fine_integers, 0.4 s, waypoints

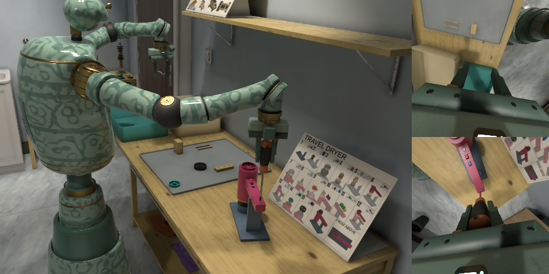R 461 -613 315, 0 0 -100, 87 -49 0, 33. L 445 224 391, 0 -1 -100, -100 -1 0, 50. Base. Camera -168 -1437 792, 43 82 -38, 89 -45 3
46137,-61305,31465,-27091,-15829,40,3266,44489,22351,39076,22241,-22073,82,5026,0,0,0

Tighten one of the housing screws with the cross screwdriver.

45744,-61250,31459,-16720,-26587,-20,2281,44508,22386,39073,22241,-22074,84,5026,-7,6,-3
